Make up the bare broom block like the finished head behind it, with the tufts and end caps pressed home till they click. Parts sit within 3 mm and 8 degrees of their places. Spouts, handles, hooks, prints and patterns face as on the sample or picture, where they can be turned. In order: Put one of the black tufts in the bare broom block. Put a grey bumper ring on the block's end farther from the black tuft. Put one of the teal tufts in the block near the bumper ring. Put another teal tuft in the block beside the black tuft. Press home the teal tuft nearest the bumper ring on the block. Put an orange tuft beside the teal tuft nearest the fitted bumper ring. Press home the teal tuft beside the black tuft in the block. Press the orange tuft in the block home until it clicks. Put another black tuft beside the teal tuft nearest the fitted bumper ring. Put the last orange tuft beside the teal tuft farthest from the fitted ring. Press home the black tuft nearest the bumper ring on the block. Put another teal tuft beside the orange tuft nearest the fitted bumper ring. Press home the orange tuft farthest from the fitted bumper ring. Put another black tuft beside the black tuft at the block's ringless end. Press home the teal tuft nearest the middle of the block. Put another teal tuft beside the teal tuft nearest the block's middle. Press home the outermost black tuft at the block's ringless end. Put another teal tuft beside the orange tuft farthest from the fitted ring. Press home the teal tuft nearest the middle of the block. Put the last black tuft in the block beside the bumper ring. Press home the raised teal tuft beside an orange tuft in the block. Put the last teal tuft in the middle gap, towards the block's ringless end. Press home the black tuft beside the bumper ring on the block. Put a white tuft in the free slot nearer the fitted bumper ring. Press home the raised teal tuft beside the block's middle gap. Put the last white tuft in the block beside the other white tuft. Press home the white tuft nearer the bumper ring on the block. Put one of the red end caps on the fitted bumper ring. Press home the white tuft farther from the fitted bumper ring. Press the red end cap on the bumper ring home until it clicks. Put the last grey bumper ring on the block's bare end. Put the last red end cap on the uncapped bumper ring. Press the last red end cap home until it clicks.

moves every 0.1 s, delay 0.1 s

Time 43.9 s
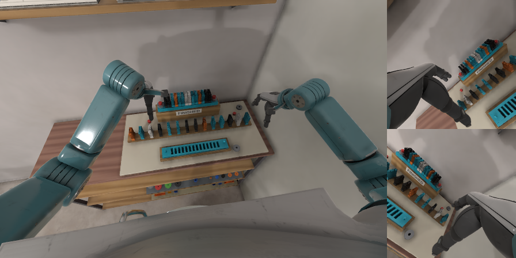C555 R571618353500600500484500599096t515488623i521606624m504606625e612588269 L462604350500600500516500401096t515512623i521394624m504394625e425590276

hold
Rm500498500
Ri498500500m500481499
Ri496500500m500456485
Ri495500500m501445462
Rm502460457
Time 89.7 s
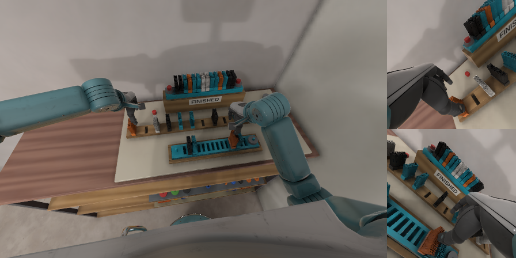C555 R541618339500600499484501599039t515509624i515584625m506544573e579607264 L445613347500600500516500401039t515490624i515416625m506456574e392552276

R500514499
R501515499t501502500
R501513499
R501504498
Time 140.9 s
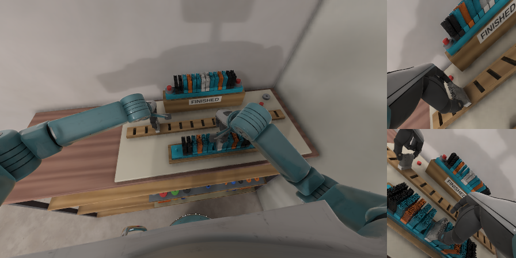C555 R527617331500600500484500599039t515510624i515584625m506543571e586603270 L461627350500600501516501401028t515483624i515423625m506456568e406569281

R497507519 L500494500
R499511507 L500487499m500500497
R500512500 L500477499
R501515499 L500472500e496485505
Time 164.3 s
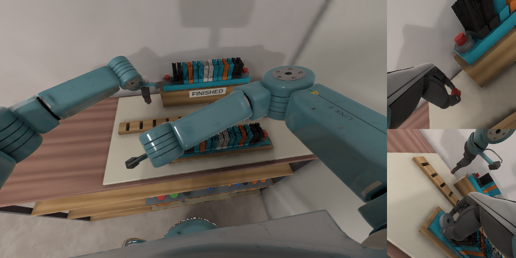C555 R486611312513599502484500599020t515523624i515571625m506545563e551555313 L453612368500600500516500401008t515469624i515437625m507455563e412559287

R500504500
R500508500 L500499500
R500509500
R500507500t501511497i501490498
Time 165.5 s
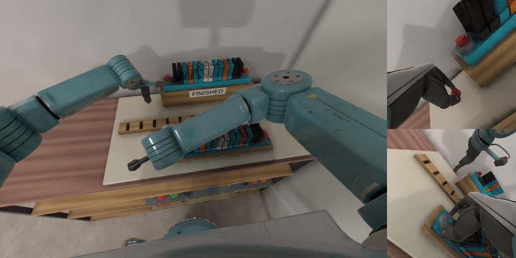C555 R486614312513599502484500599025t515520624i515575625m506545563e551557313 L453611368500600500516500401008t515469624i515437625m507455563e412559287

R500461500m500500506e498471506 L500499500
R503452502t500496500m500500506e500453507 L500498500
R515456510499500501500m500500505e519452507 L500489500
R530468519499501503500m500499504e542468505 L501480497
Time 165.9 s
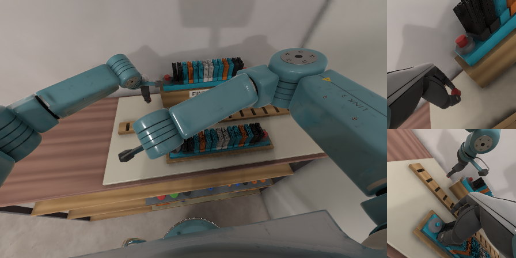C555 R486599312513599503484499599039t515510624i515584625m506544570e551544315 L453611368500600500516500401008t515469624i515437625m507455563e411558287

R542483527499501504500e558486501 L510476484
R547494531499500504500e565496495 L519476469e489490497
R549499531499500504500m500500501e566500489 L525485457e490496496
R548501531500500504500e564506483 L527494451e493502496
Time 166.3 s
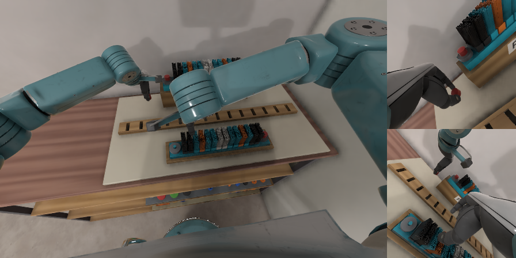C555 R502591323508600501484500599039t515509624i515584625m506543573e573535316 L458602362500600500516500401008t515469624i515437625m507455563e408555286

R546503530500500504500 L529500450e498506497
R542504527499500504500 L529501450e503507499
R530505519 L529501449e508508502
R516506510500500501500 L529501449e512508504
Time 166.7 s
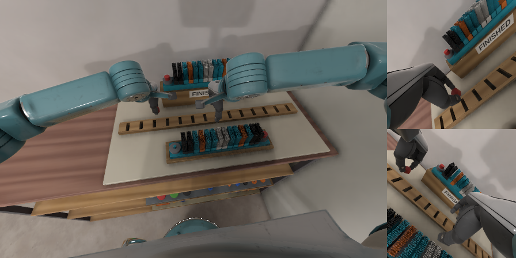C555 R521591336501600500484500599039t515509624i515584625m506543574e598537308 L470600341500600500516500401008t515469624i515437625m507455563e407557285

R506505504 L529501450e517509506
R502502502 L528502452e521510506
L523505460e520511505
R500501500 L517507472e516504505
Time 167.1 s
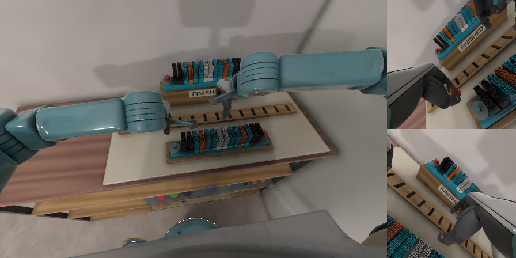C555 R526593339500600500484500599039t515509624i515584625m506543574e603538305 L482600320500600500516500401008t515469624i515437625m507455563e413561287

L509507485e509497505
L503505495e503494503
R500500500 Le500497501
L499502501
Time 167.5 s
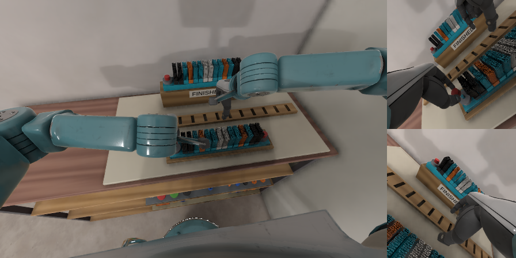C555 R526594339501600500484500599039t515509624i515584625m506543574e603538305 L486603312500600500516500401008t515469624i515437625m507455563e417561289

hold
L500500500
R501500500
hold
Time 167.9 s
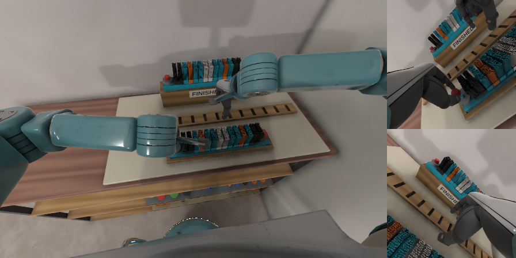C555 R526593339501600500484500599039t515509624i515584625m506543574e603538305 L486603312500600500516500401008t515469624i515437625m507455563e417560288

R500501500500500501500 L500501500
L500506500
L499510501501500500500
L499511501
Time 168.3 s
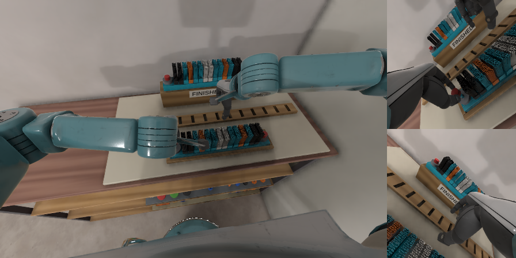C555 R526594339500600500484500599039t515509624i515584625m506543574e603539305 L486605312500600500516500401008t515469624i515437625m507455563e417561288

L500512500
L500510500
L500508500
L500506500
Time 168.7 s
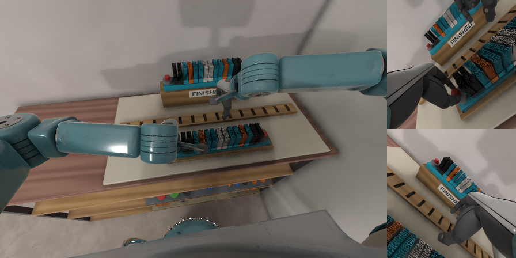C555 R526594339500600500484500599039t515509624i515584625m506543574e603539305 L486609312500600500516500401008t515469624i515437625m507455563e417564287

L500505500
L500503500
hold
hold
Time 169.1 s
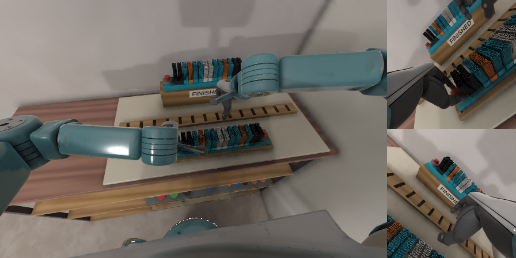C555 R526594339500600500484500599039t515509624i515584625m506543574e603539305 L486611312500600500516500401008t515469624i515437625m507455563e417565287

Lt501493498i501507498
L500501500t500498499i500502499
Lt500501500i500499500
L500499500t500501500i500499500
L500498500t500502500i500498500
L500496500t500502500i500498500
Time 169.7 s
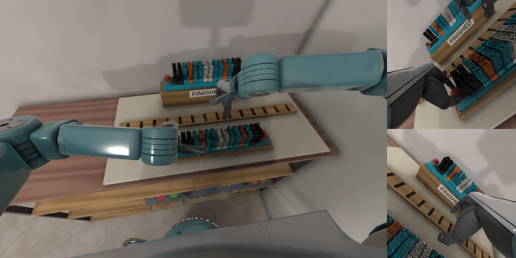C555 R526594339500600500484500599039t515509624i515584625m506543574e603539305 L486611312500600500516500401011t515471624i515435625m507455563e417565287

L500491500t500503500i500497500e501493503
L500487498t500503500m500501504e501491504
L500489492i500498500m500502507
L500495486m500501508
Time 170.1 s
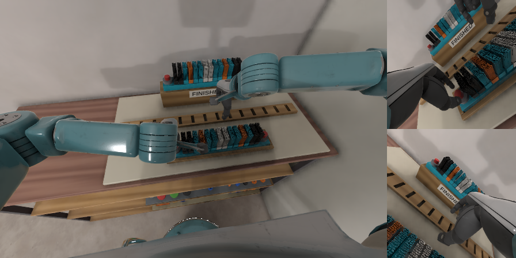C555 R526594339500600500484500599039t515509624i515584625m506543574e603539305 L486607312500600500516500401015t515474624i515432625m507456565e417562288

L500500486m500500503
L500504489m500500502
L500506494m499500502
L500508498m499501503
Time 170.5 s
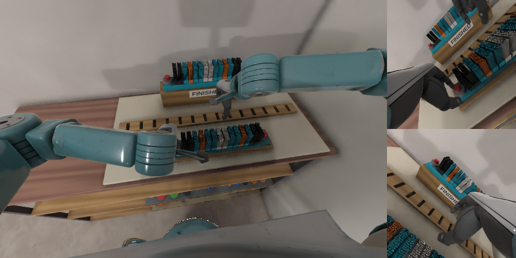C555 R526594339500600500484500599039t515509624i515584625m506543574e603539305 L486607306500600500516500401015t515475624i515431625m507457570e417564287

L500512499m500500502
L500516498m500500502
L500517497i500498501m500499502
L499515497
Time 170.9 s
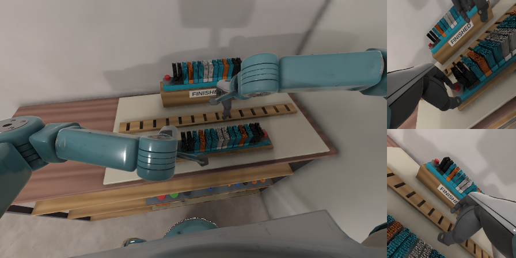C555 R526594339500600500484500599039t515509624i515584625m506543574e603539305 L486609307501600503516503401014t515475624i515433624m506457573e417565287

L500505498496500501500i500497502
L500496499i500496502e501494503
R500499501 L500494500
hold
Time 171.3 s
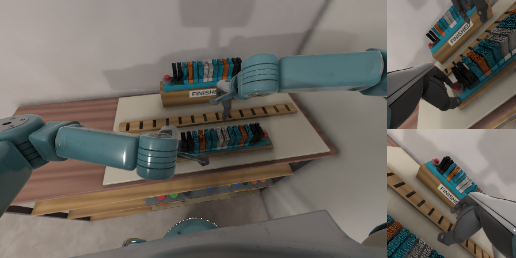C555 R526594339500600500484500599039t515509624i515584625m506543574e603539305 L486608306500600501516501401016t515475624i515430626m506457574e418564287

Li500501499
hold
hold
Li500501500
L499494500t501507500i500494500e499494503
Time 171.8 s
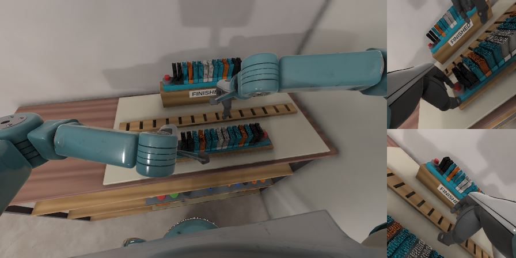C555 R526594339500600500484500599039t515509624i515584625m506543574e603539305 L486607306500600500516500401016t515475624i515431625m506457574e418564287

L500485501t501513500i500488500e500483507
L500471501t500515500i500486500e501466511
L500455500e501449513
L491453503t500505500e491440507
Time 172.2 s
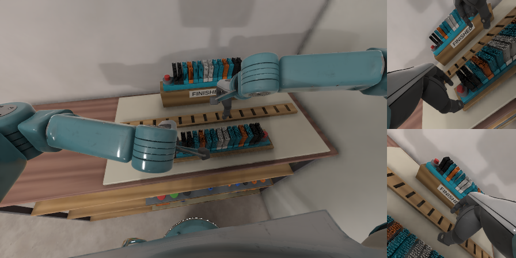C555 R526594339500600500484500599039t515509624i515584625m506543574e603539305 L486601306500600500516500401032t515486624i515420625m506457574e418556290

L474463509e472441494
L460479514e457458481
L455493516e452482473
L462502513e462498475
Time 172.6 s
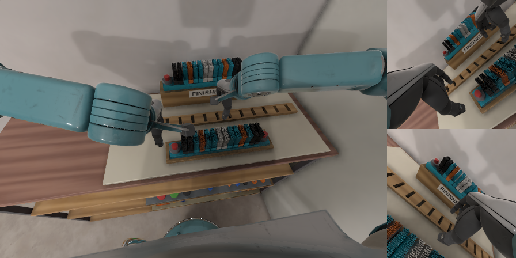C555 R526594339500600500484500599039t515509624i515584625m506543574e603539305 L476585310500600500516500401039t515491624i515416625m506457574e407533288

L476508508
L488508504
L496504502
hold
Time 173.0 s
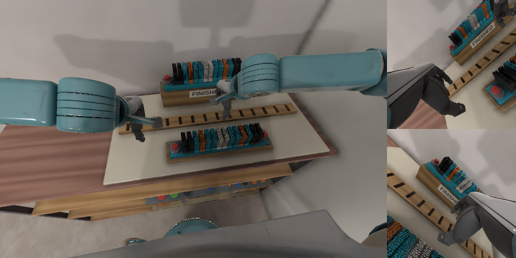C555 R526594339500600500484500599039t515509624i515584625m506543574e603539305 L465587313500600500516500401040t515491624i515416625m506457574e396534280

hold
R501492501
R503483502
R506473503
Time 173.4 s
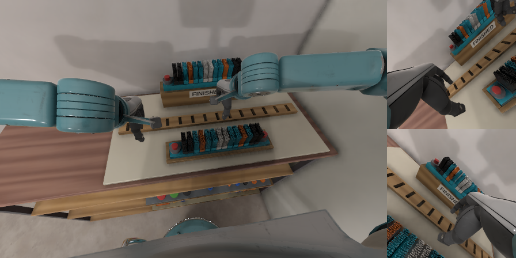C555 R526593339500600500484500599039t515509624i515584625m506543574e603538305 L465588314500600500516500401040t515491624i515416625m506457574e396534280

R507468504
R506473503
R503483502
R502492501
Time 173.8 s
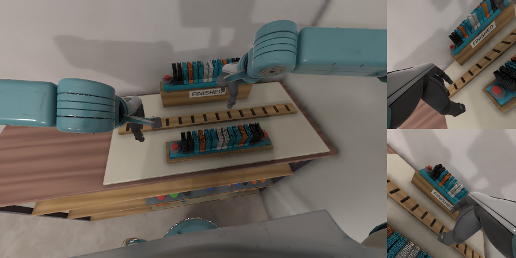C555 R529581340499600500484500599039t515509624i515584625m506543574e606533303 L465588314500600500516500401040t515491624i515416625m506457574e396534281

hold
hold
hold
hold
